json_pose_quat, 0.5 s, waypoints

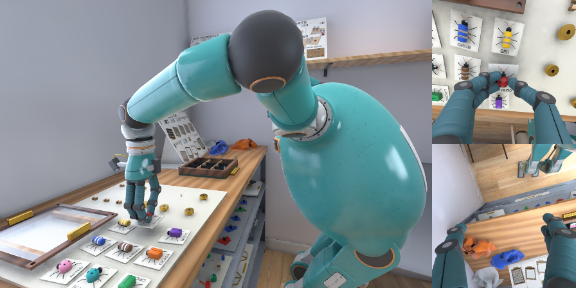R 291 -358 245, 0 0 -100, 0 100 0, 126, tips 0 -75 146, 12 74 147, -12 74 147. L 345 507 56, 2 -2 -100, 27 -96 2, 11, tips 0 15 145, 12 -13 146, -12 -14 146. Base. Camera -43 822 299, 51 -84 -17, -86 -52 -3
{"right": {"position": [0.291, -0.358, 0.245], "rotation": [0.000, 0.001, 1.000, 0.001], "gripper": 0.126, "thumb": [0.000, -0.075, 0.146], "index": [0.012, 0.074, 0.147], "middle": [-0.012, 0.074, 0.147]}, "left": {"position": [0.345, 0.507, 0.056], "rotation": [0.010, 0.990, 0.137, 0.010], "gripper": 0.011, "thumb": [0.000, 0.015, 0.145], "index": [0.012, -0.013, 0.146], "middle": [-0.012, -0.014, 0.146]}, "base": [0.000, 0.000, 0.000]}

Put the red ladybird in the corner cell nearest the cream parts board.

{"left": {"position": [0.361, 0.475, 0.100], "rotation": [0.011, 0.990, 0.137, 0.006], "gripper": 0.000, "thumb": [0.000, 0.008, 0.143], "index": [0.012, -0.008, 0.145], "middle": [-0.012, -0.010, 0.144]}}
